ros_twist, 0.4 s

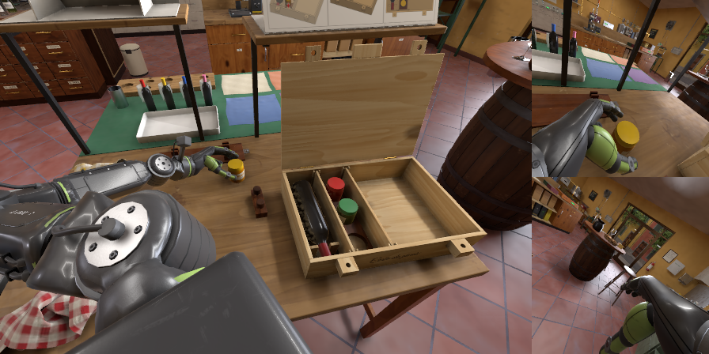R 402 -442 228, 41 4 -91, 90 11 41, 96, tips 15 -12 123, 21 106 124, 4 106 125, -13 107 122, -28 104 102. L 288 561 50, 72 -44 -54, -52 -86 0, 74, tips 15 -2 124, 24 -92 126, 7 -92 125, -10 -40 66, -21 -39 60. Base. Head 55 45. Camera 65 67 537, 41 58 -71, 82 -58 0

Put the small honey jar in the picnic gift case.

right_twist: {linear: {x: 0.000, y: 0.000, z: 0.000}, angular: {x: 0.00, y: 0.00, z: 0.00}}
right_gripper: {position: 0.096}
right_thumb: {thumb_x: 0.000, thumb_y: 0.000, thumb_z: 0.000}
right_index: {index_x: 0.000, index_y: 0.000, index_z: 0.000}
right_middle: {middle_x: 0.000, middle_y: 0.000, middle_z: 0.000}
right_ring: {ring_x: 0.000, ring_y: 0.000, ring_z: 0.000}
right_little: {little_x: 0.000, little_y: 0.000, little_z: 0.000}
left_twist: {linear: {x: -0.001, y: 0.000, z: 0.008}, angular: {x: 0.03, y: 0.05, z: 0.00}}
left_gripper: {position: 0.074}
left_thumb: {thumb_x: 0.000, thumb_y: 0.000, thumb_z: 0.000}
left_index: {index_x: 0.000, index_y: 0.000, index_z: 0.000}
left_middle: {middle_x: 0.000, middle_y: 0.000, middle_z: 0.000}
left_ring: {ring_x: 0.000, ring_y: 0.000, ring_z: 0.000}
left_little: {little_x: 0.000, little_y: 0.000, little_z: 0.000}
cmd_vel: {linear: {x: 0.000, y: 0.000}, angular: {z: 0.000}}
head: {pan: 0.00, tilt: 0.00}
